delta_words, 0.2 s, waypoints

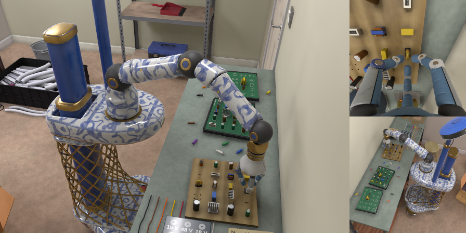R 270 884 751, -1 100 0, 78 1 -63, 19, tips 0 -17 147, 15 9 147, -15 9 147. Base. Camera 940, 0 61 79, 100 0 0

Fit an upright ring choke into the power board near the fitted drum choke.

R down 10t500500500i500500500m500500500 B500500500
